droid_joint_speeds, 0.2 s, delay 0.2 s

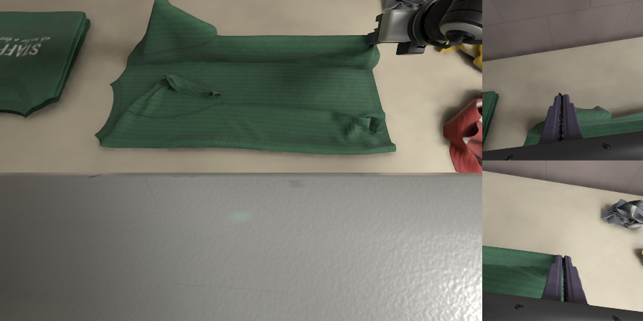R joints 96 59 -114 103 -134 45 -112, 624 -319 910, 70 0 -71, 0 -100 0, 5. L joints 114 38 -116 107 56 -60 83, 627 168 1028, 74 0 -67, 0 -100 0, 3. Torso joints 355. Base. Head 0 66. Camera 129 0 1301, 41 0 -91, 0 -100 0

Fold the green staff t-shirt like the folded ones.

[0.00, 0.00, 0.00, 0.00, 0.01, 0.01, 0.00, 0.96, 0.00, 0.00, 0.00, 0.00, 0.00, 0.00, 0.00, 0.96, 0.000, 0.002, 0.000, 0.00, 0.00, 0.00]
